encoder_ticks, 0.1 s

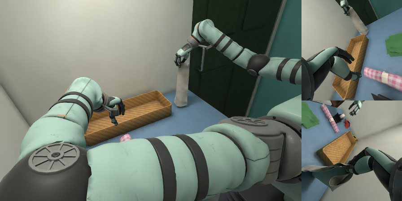R joints 87 17 -18 57 97 -103 -23, 650 14 1044, 31 5 -95, 0 100 5, 0, tips 12 32 105, 18 40 105, 3 39 106. L joints 79 117 -77 111 147 -50 -29, 447 409 1001, 7 -5 -100, -77 64 -9, 40, tips 13 -13 104, 18 -66 105, 3 -65 105. Torso joints 198. Base. Camera -24 461 1370, 77 -30 -56, -41 -91 -8
3040,2239,1843,2694,3149,880,1785,0,12,32,105,18,40,105,3,39,106,2950,3374,1177,3312,3721,1482,1724,40,13,-13,104,18,-66,105,3,-65,105,198,0,0,2048

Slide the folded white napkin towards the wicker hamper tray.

3037,2238,1840,2696,3144,880,1784,0,15,56,95,16,26,98,4,31,101,2950,3374,1177,3312,3721,1481,1724,40,13,-13,104,17,-65,105,3,-65,105,198,0,0,2048
